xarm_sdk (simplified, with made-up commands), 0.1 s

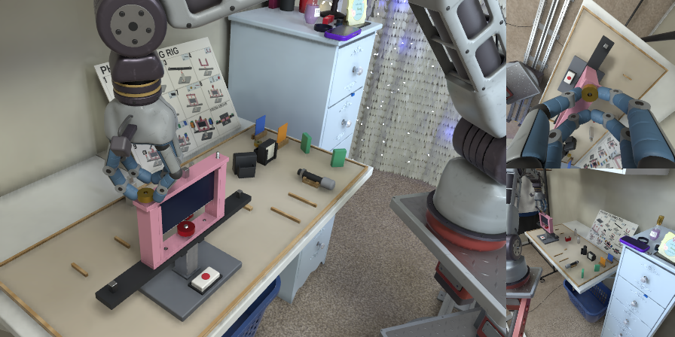R 916 -18 1069, -4 -10 -99, 94 -33 0, 18, tips 18 -18 147, 18 16 146, -18 6 143, -18 -6 143. Base. Camera 940 519 1429, -28 -80 -52, -96 28 7
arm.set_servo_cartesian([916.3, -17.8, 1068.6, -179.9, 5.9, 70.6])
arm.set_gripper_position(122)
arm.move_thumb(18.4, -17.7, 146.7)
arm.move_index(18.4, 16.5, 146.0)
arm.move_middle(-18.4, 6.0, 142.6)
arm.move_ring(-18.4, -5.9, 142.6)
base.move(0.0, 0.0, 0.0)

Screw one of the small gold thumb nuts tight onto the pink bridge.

arm.set_servo_cartesian([909.7, -12.5, 1068.5, -179.9, 5.8, 41.2])
arm.set_gripper_position(20)
arm.move_thumb(18.4, -4.1, 141.7)
arm.move_index(18.4, 0.4, 140.0)
arm.move_middle(-18.4, 0.5, 140.1)
arm.move_ring(-18.4, 0.8, 139.5)
base.move(0.0, 0.1, 0.0)
